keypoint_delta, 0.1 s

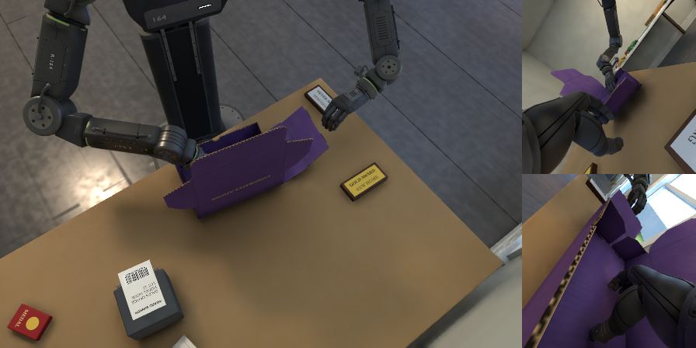R -104 1024 521, 5 98 -21, 99 -2 12, 69, tips 11 -2 104, 15 78 106, 3 80 105, -11 81 102, -23 81 90. L 207 970 679, -32 87 -38, 80 46 39, 32, tips 13 -18 104, 17 -61 105, 4 -63 105, -11 -63 103, -23 -65 92. Base. Camera 1038, 1 88 47, 100 -1 0

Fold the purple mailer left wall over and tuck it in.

R502510499498498502489502501t502501500i502502500m500499500r500499500l500501499 L501507497489498501496500506t500502500i500499500m500501500r500500500l500500500
